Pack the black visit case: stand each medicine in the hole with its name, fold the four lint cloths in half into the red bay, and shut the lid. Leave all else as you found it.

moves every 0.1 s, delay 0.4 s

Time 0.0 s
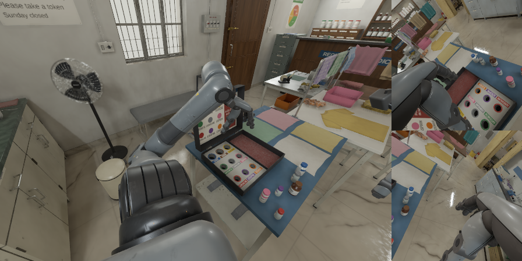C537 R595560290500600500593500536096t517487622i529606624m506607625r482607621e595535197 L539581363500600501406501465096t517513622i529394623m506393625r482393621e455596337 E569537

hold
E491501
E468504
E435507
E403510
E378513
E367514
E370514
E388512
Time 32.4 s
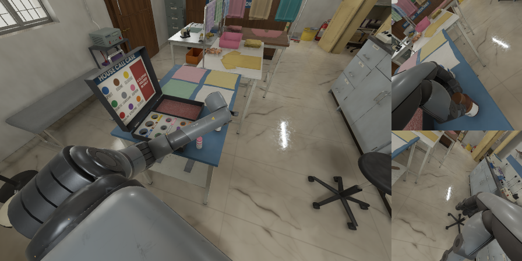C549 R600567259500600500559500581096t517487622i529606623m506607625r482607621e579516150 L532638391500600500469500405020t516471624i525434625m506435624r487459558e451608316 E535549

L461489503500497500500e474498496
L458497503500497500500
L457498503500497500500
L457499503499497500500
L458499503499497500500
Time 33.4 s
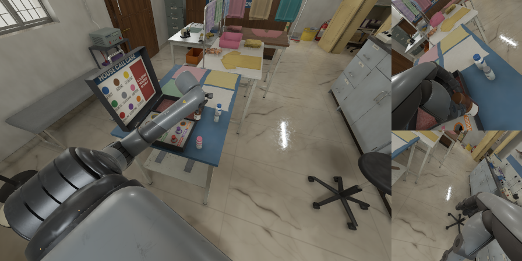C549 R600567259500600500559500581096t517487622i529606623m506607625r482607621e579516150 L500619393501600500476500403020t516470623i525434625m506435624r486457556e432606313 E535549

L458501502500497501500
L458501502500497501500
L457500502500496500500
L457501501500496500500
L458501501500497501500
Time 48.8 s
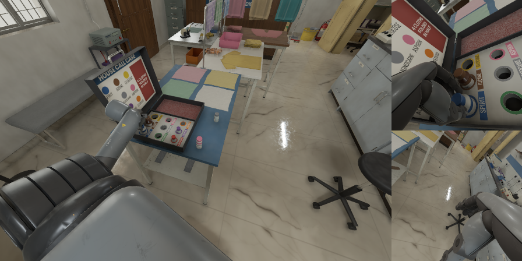C549 R600567259500600500559500581096t517487622i529606623m506607625r482607621e579516150 L427640382500600500512500401024t517475624i525434625m506435625r486457556e412611271 E535549

Li500499500m500499500r500501505
Lr500500504
hold
hold
L500489500t500502500i500498500m500498500
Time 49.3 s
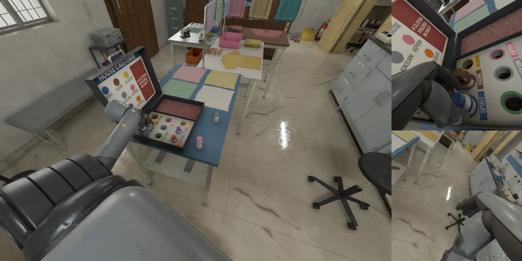C549 R600567259500600500559500581096t517487622i529606623m506607625r482607621e579516150 L427640382500600500512500401039t517481624i526425625m506425625r487460563e412611271 E535549

L501477500
L507469502500501500500t500502500
L515468504
L527478508500503500500
L537492511499505500500
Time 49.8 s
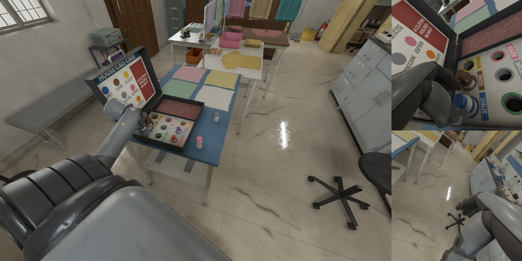C549 R600567259500600500559500581096t517487622i529606623m506607625r482607621e579516150 L427636382500600500512500401041t517482624i526424625m506424625r487460566e411611272 E535549

L542499512499506500500e507499523
L542500512500506500500
L542500511500505500500
L542500511500505500500
L542499511501505500500
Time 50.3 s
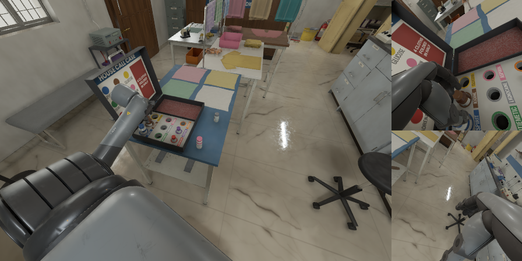C549 R600567259500600500559500581096t517487622i529606623m506607625r482607621e579516151 L441625386500600500506500400043t517483624i526423625m506423625r487460566e412610281 E535549

L542500511501505500500
L542500512500505499500
L541500512500505499500
L541500511500505500500
L542500511500506500500
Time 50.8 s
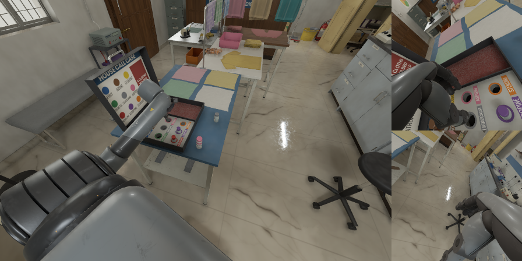C549 R600567259500600500559500581096t517487622i529606623m506607625r482607621e579516150 L464625392499600500496500400043t517483624i526423625m506423625r487460566e419610294 E535549

L542500511501506499500
L542500511501505499500
L542500512500505500500
L542499512500505500500
L541499512501505499500
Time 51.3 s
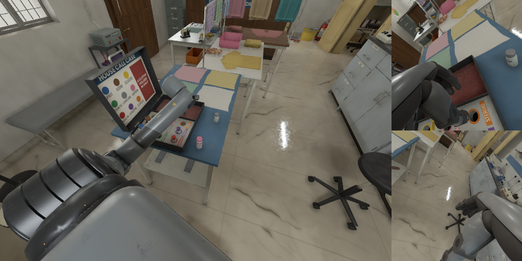C549 R600567259500600500559500581096t517487622i529606623m506607625r482607621e579516150 L488626398499600500486500401043t517483624i526423625m506423625r487460566e431609307 E535549

L541500511501505499500
L541500511500505500500
L540501511500505500500
L537510510501504499500
L529521508501503499500
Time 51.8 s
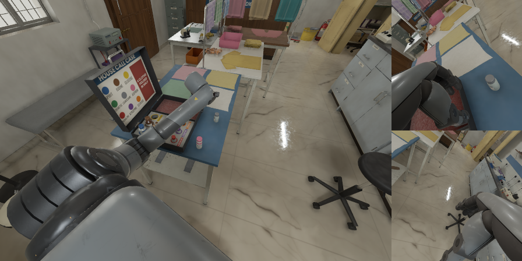C549 R600567259500600500559500581096t517487622i529606623m506607625r482607621e579516150 L511626405500600500476500403043t517483624i526423625m506423625r487460566e446607317 E535549

L516532504
L504539501
L499533500
L499522500
L500511499
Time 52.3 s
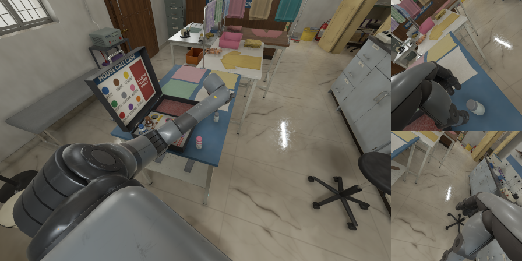C549 R600567259500600500559500581096t517487622i529606623m506607625r482607621e579516150 L531632410500600500469500405043t517483624i526423625m506423625r487460566e461602323 E535549

hold
hold
hold
hold
hold
